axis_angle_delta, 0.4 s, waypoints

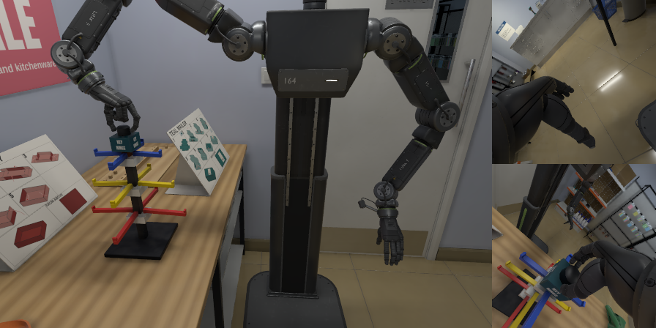R 269 -509 1171, 0 0 -100, -3 100 0, 40, tips 12 13 104, 20 66 105, 5 66 105, -9 34 55, -18 32 50. L 170 268 716, 0 0 -100, -100 0 0, 81, tips 13 10 103, 18 -89 104, 3 -90 105, -11 -90 102, -24 -88 86. Base. Camera 1001 -115 1386, -92 -8 -39, -8 100 -2

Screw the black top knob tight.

right position: 0.1 -0.1 0.0; rotation: -0.30 -0.02 -0.95 0.1; gripper: 2.7; thumb: 0.0 0.7 0.0; index: 0.0 -0.9 0.0; middle: 0.0 -0.9 0.0; little: 0.0 0.0 0.0
left rotation: 0.32 0.94 -0.07 0.1; thumb: 0.0 0.0 0.0
base: 0.0 0.0 0.0
